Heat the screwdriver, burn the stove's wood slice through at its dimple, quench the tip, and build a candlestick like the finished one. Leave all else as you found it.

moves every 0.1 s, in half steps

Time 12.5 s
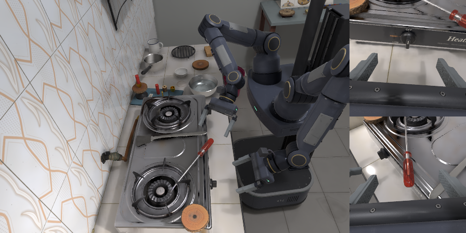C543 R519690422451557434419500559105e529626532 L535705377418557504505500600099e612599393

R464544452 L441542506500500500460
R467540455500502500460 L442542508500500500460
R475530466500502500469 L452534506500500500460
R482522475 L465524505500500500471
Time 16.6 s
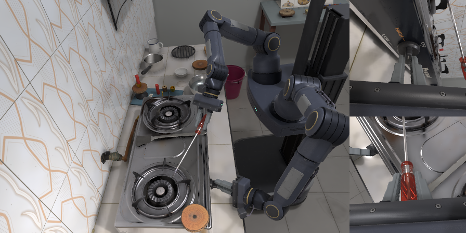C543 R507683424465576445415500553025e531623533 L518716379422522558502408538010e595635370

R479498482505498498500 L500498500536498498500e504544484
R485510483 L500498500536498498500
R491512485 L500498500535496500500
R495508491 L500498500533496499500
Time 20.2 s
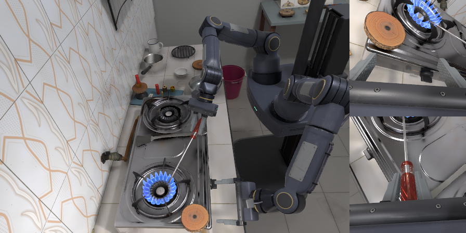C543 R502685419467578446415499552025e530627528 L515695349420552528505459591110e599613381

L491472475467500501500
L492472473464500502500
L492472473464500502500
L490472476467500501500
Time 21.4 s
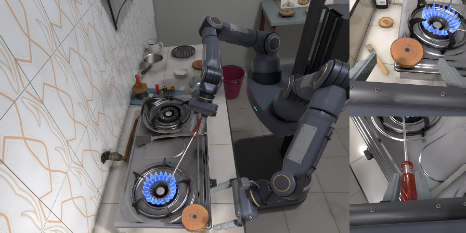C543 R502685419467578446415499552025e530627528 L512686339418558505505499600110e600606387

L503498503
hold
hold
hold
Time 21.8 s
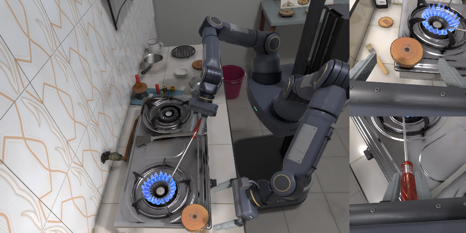C543 R502685419467578446415499552025e530627528 L512686339418558505505499600110e600606387

L490508504
L476522505
L461538505
L453546504
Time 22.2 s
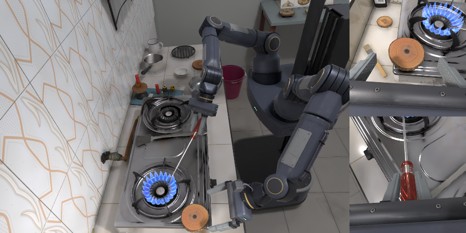C543 R502685419467578446415499552025e530627528 L507691340418558505505499600110e597610384

L458538506497500501500
L470526505497500501500
L474520504
L480518502
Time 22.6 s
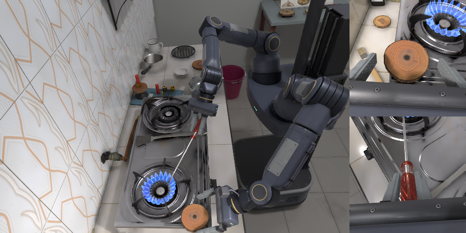C543 R502685419467578446415499552025e530627528 L499698340418557505506500600110e592616381

L481516503
L483512504
L490504502
hold
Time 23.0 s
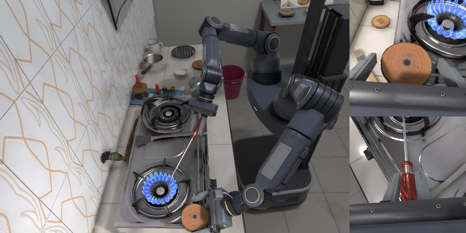C543 R502685419467578446415499552025e530627528 L495701340418557504506500600110e589619379

hold
L503498503500500500460
L501498503500500500460
L501498503500500500460
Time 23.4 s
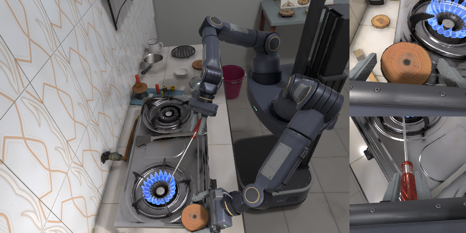C543 R502685419467578446415499552025e530627528 L495701340418557504505500600110e589619379

hold
hold
L502496501500500500460
L502496501500500500490
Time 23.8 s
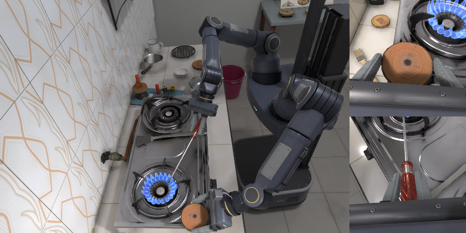C543 R502685419467578446415499552025e530627528 L495701340418558504505500600092e589619380

L501496503499500502490
L503498503499500502490
hold
hold
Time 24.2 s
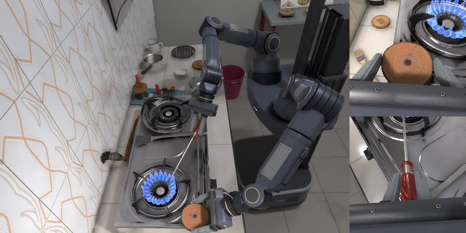C543 R502685419467578446415499552025e530627528 L495701340418557504505500600092e590620379

hold
hold
hold
L502478501
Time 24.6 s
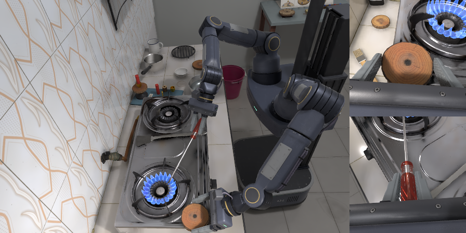C543 R502685419467578446415499552025e530627528 L495701340418557504505500600092e590620379

L503460503497502501500
L506450507487506501500
L509452508478510501500
L513462510472512504500
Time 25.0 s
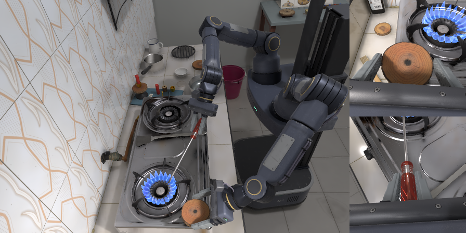C543 R502685419467578446415499552025e530627528 L496692341418557503510509599092e592613383

L515478511471512503500
L515484511468512504500e528490501
L515484511466514503500e530492500
R501496503500500500500 L515486511469514502500
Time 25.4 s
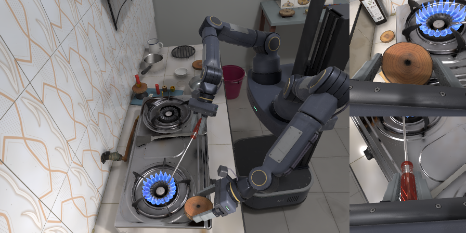C543 R502685419467578446415499552025e530627528 L499689343417555497518533593092e598610384

R501496503 L512484512471512503500
L514484513468512504500
L515484511468514504500
L515484511468514504500
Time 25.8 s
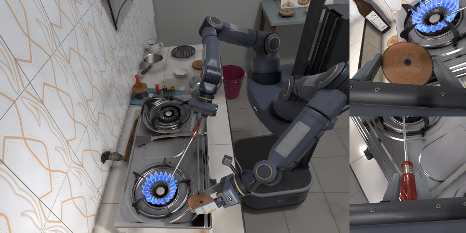C543 R502685419467578447415499552025e530627528 L502686345415552493526554580092e604608385

L515484511468514504500
L514484513468514504500
L514484513468512504500
L514482513468512504500
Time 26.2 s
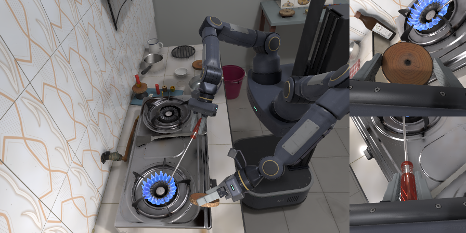C543 R502685419467578447415500552025e530627528 L504683347413548489531572562092e611608384

L515482511466514503500
L514484513466514503500
L514484513468514504500
L514484513468514504500e536516491
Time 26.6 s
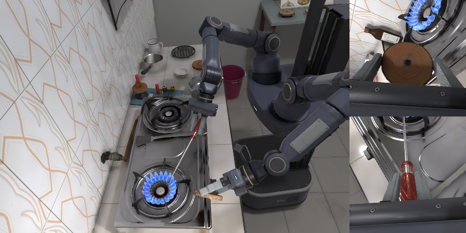C543 R502685419467578447415500552025e530627528 L507680349410542487535585539092e618609384

L514484513468514504500e537518490
L514484513468514504500
L514484513469512502500
L512486512471510503500
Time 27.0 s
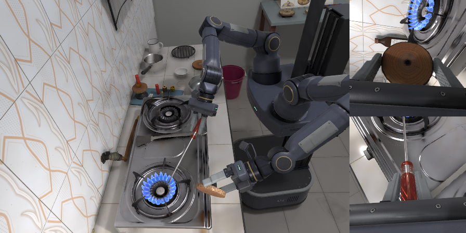C543 R502685419467578447415499552025e530627528 L510677351408537486536592514092e626612382

L511488511477510503500
L506492507488506502500
L502496505496502500500
hold
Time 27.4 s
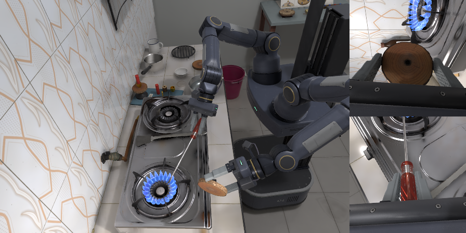C543 R502685419467578447415499552025e530627528 L511675353407535486535594502092e629614382

hold
hold
hold
hold
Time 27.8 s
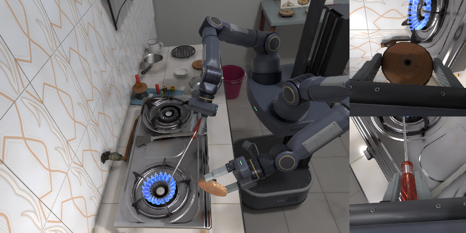C543 R502685419467578447415499552025e530627528 L511676353407535486535594502092e629614382

hold
hold
hold
hold
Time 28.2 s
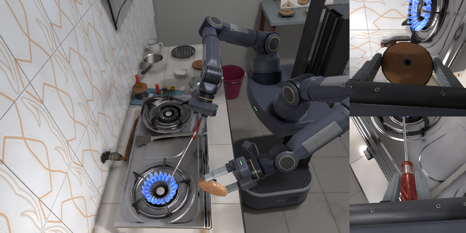C543 R502685419467578447415499552025e530627528 L511676353407535486535594502092e629614382

hold
hold
hold
hold
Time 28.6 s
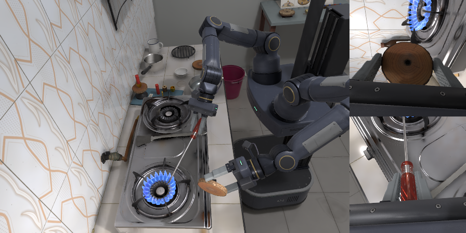C543 R502685419467578447415499552025e530627528 L511675353407535486535594502092e629614382

hold
hold
hold
hold
